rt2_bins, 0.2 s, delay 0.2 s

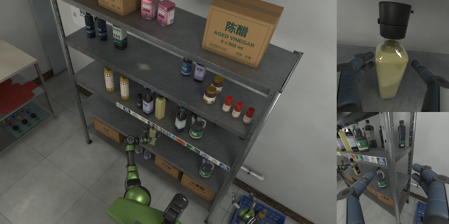R 504 -237 978, 85 53 -9, 53 -85 0, 83, tips 0 -51 146, 12 50 147, -12 50 147. L 722 554 751, 97 0 -26, 0 -100 0, 82, tips 0 50 145, 12 -49 147, -12 -49 146. Base. Camera -371 -145 2442, 59 32 -74, 55 -83 8

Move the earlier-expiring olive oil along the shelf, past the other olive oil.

0 128 128 128 128 128 128 86 128 128 128 128 128 128 128 128 128 102 127 129 128 128 128 90 128 128 128 128 128 128 128 128 128 128 128 128
